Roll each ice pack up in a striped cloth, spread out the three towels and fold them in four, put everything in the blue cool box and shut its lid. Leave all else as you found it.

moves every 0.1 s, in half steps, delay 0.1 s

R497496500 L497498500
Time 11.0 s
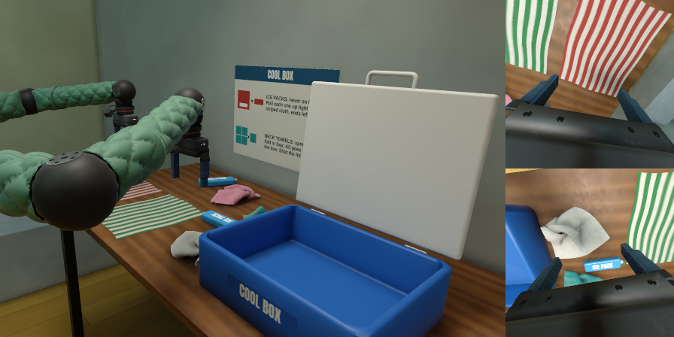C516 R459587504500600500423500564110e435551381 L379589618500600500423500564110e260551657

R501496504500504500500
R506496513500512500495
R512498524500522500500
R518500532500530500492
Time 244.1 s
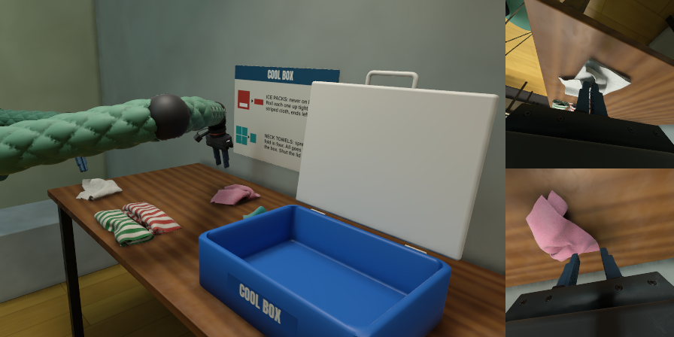C516 R474605615514598516430498572039e447537481 L331618623538585463565503576004e185571656

L499514498509528479500
L500514497507522483500
L502514496
L506518492502504499500
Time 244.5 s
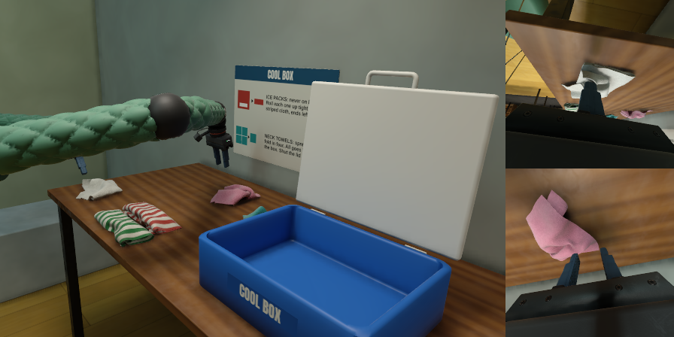C516 R474605615514598516430498572039e447537481 L331621624543581460577490563000e182575654

L511520488
L514522485
L517524483
L517522483e528510508
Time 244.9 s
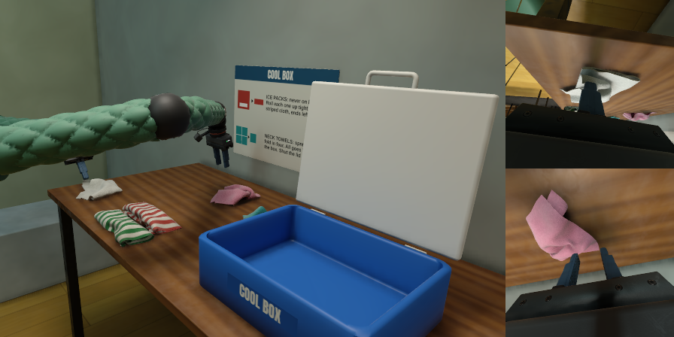C516 R475605615514598516430498572039e447537481 L334626621542581460578490562000e184577655

L514518485
L508510491
L502504493
hold
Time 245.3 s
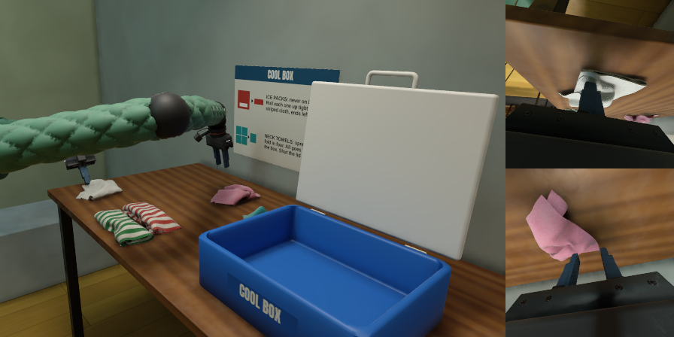C516 R474605615514598516430498572039e447536481 L336630619542582460578490562000e187579656

hold
hold
L494496502
L491496508
L488494510
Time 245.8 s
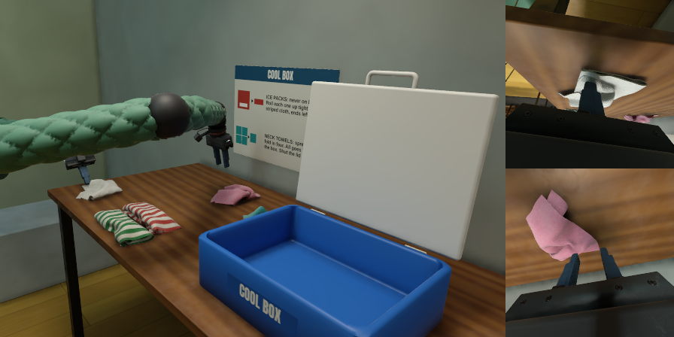C516 R475605615514598516430498572039e447536481 L335630620542582460578490562000e187579656

L486490512502498499500
L487484509
L491480505
L494470502
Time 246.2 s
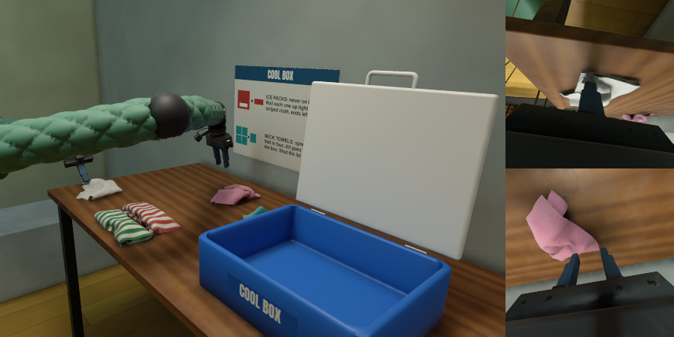C516 R474605615514598516430498572039e447536481 L333628622543582461577489563000e184578655

L496464501
L499468498
L502478493
L510484484
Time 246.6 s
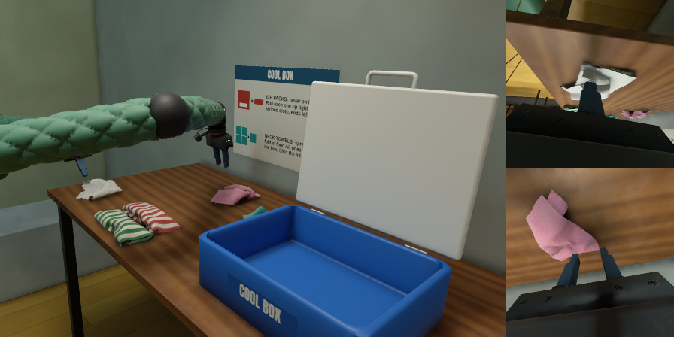C516 R474605615514598516430498572039e447536481 L332622623543582461577489563000e183576655

L514488477e529498509
L517492474e528498510
L514494477
hold
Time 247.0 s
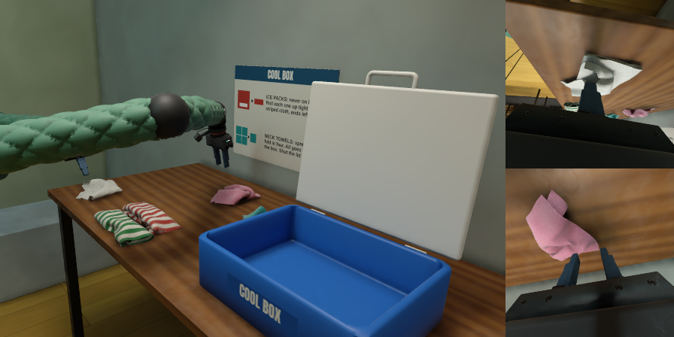C516 R474605615514598516430498572039e447536481 L335620618543581461577489563000e186575656

hold
L499498498
hold
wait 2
L500502497
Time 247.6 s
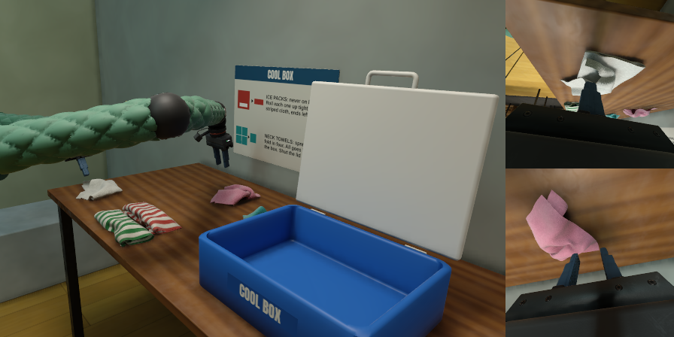C516 R475605615514598516430498572039e447536481 L336620618543582461577489563000e187575656

L500506494
L499512493500502500500
L498516491
L499518493
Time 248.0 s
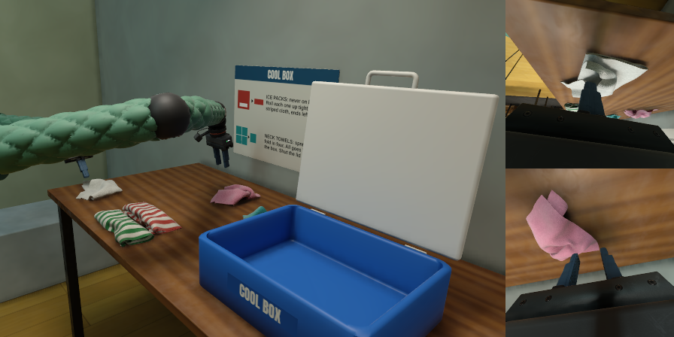C516 R475605615514598516430498572039e447536481 L336623617543582461578489562000e187576656

L500518494
L500520497
L499520498
L498518501
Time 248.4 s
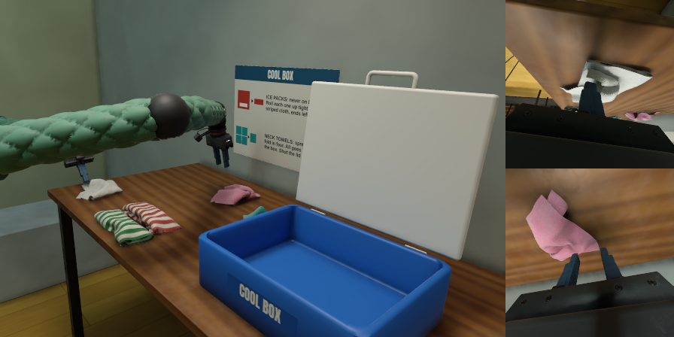C516 R475605615514598516430498572039e447536481 L336627616543581461578489562000e187578656

L500514506
L499508508
L499504508
hold
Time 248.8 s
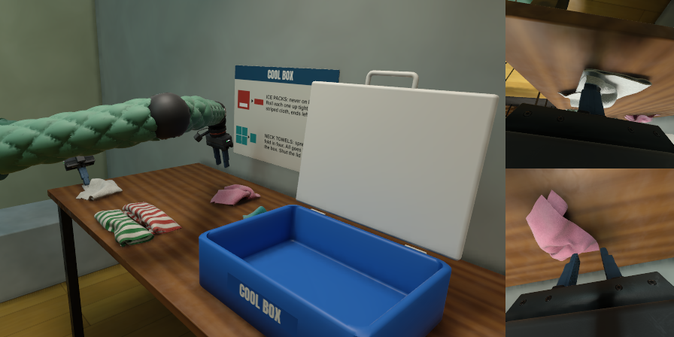C516 R474605615514598516430498572039e447536481 L336630618543581461578489562000e187579656

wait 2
L499498498
L499500498
L499502498
L499502498
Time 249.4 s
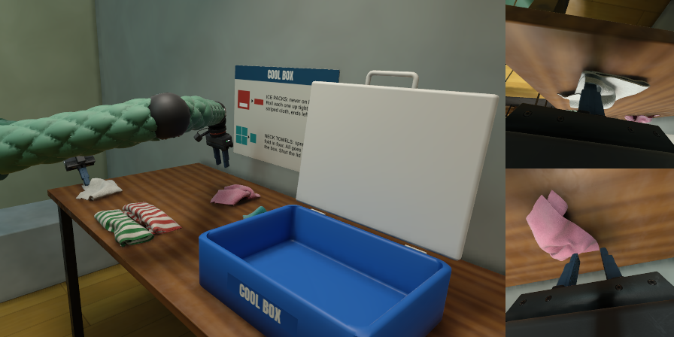C516 R475605615514598516430498572039e447536481 L336631618543581461578489562000e187580656

L499502498
L499502498
L500502497
L499504498
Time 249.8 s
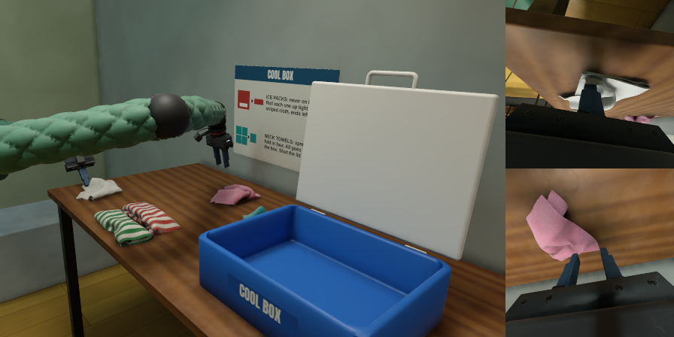C516 R475605615514598516430498572039e447536481 L336632618543581461578489562000e187580656

L499498498
hold
L500498497
hold
hold
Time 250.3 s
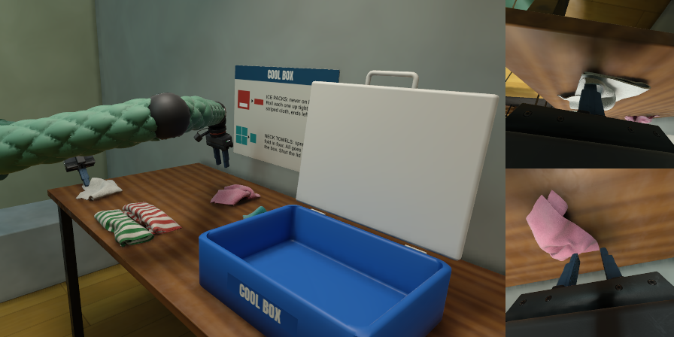C516 R475605615514598516430498572039e447536481 L336632618543581461578489562000e187580656

hold
L503498500500500500510
L505498503500500500517
L508496503
L508498503500500500509
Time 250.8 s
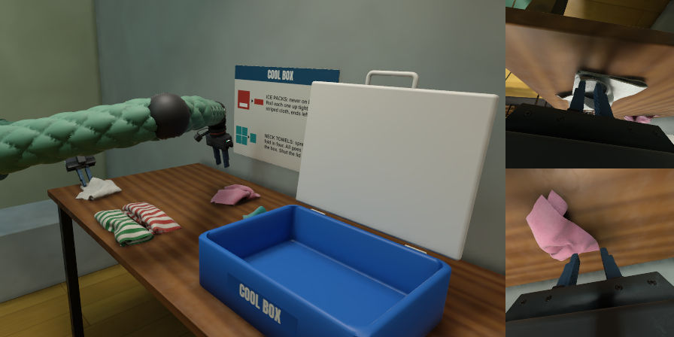C516 R475605615514598516430498572039e447536481 L336632619543581460578489562017e187580656

L510498505
L507498505500500500509
L507498505
L507498505500500500508
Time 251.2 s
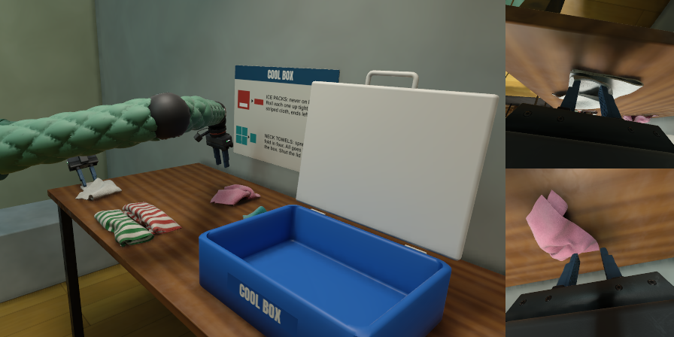C516 R475605615514598516430498572039e447536481 L338631620543581460578490562035e189581656

L508496503
L508498503502500499509
L508498506
L507498505500500500509
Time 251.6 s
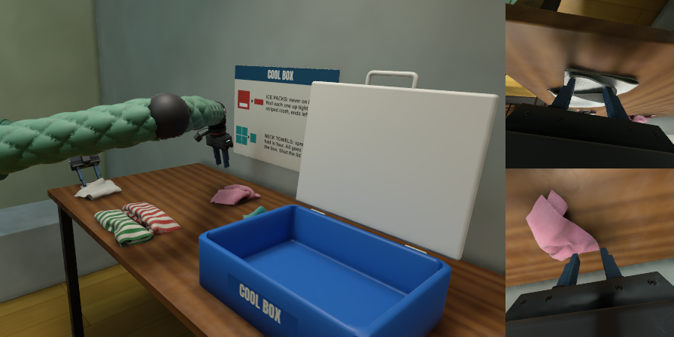C516 R475605615514598516430498572039e447536481 L340631622543581460578490562052e190581657

L508496503
L508496503503500500509
L510496505
L510498505500500500508
